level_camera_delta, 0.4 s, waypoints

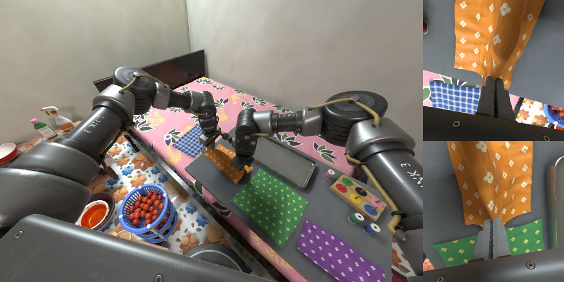R 143 576 369, 10 99 11, 67 -15 72, 2. L 5 576 500, 10 99 12, -67 16 -72, 2. Base. Head 12 47. Camera 1398, 0 73 68, 100 0 0

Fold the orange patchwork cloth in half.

R538445541514499487498 L538446541514500487498 B500500500
